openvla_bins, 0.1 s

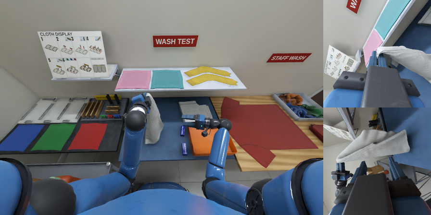R 150 85 702, -89 -6 45, 29 69 66, 66. L -94 -65 595, 2 -52 86, 36 80 48, 7. Base. Head 0 50. Camera 1688, 0 -64 -77

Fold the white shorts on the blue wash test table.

128 128 128 128 128 128 178 128 128 128 128 128 128 15 128 128 128 128 128
